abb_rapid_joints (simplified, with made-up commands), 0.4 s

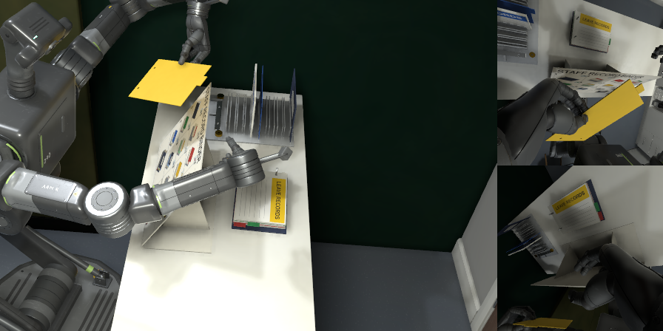R joints 101 10 -75 43 131 -93 92, 547 62 306, -54 84 -7, 20 5 -98, 35, tips 15 22 125, 24 72 126, 6 72 125, -10 40 66, -21 39 60. L joints 148 80 -111 100 137 -99 88, 342 306 358, -32 -88 -36, -49 -17 85, 0, tips 15 -42 124, 24 -54 125, 6 -53 125, -10 -42 56, -22 -41 51. Torso joints 234. Base. Camera 795 -1130 1383, -12 72 -68, 97 24 9
T_ROB_R: MoveAbsJ [101.0,9.8,-75.2,43.3,131.3,-92.9,92.4], v10, fine, tool0;
T_ROB_R: g_MoveTo 34.6;
T_ROB_R: Set_thumb [14.8,22.1,124.8];
T_ROB_R: Set_index [23.9,71.6,125.7];
T_ROB_R: Set_middle [6.2,71.7,125.0];
T_ROB_R: Set_ring [-10.0,40.4,65.8];
T_ROB_R: Set_little [-21.2,38.8,59.8];
T_ROB_L: MoveAbsJ [148.2,80.5,-111.0,100.2,137.5,-99.2,88.1], v10, fine, tool0;
T_ROB_L: g_MoveTo 0.0;
T_ROB_L: Set_thumb [15.3,-41.5,123.9];
T_ROB_L: Set_index [23.7,-53.6,124.8];
T_ROB_L: Set_middle [6.4,-53.0,125.1];
T_ROB_L: Set_ring [-9.8,-42.2,56.0];
T_ROB_L: Set_little [-22.1,-41.4,50.7];
Set_torso [234.0];
Set_base [0.0,0.0,0.0];

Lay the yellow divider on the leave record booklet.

T_ROB_R: MoveAbsJ [113.0,12.3,-76.5,61.9,129.0,-96.4,94.1], v300, fine, tool0;
T_ROB_R: Set_thumb [14.8,22.2,124.8];
T_ROB_R: Set_index [24.0,71.5,125.7];
T_ROB_R: Set_ring [-10.1,40.5,65.7];
T_ROB_R: Set_little [-20.9,38.7,59.9];
T_ROB_L: MoveAbsJ [144.8,79.1,-113.1,109.6,144.7,-93.8,100.2], v200, fine, tool0;
T_ROB_L: Set_thumb [17.3,-60.2,115.8];
T_ROB_L: Set_index [22.1,-46.2,121.4];
T_ROB_L: Set_middle [5.4,-44.2,120.3];
T_ROB_L: Set_ring [-9.9,-42.3,55.9];
T_ROB_L: Set_little [-21.8,-41.5,50.7];
Set_torso [235.1];
Set_base [0.0,-0.1,0.0];
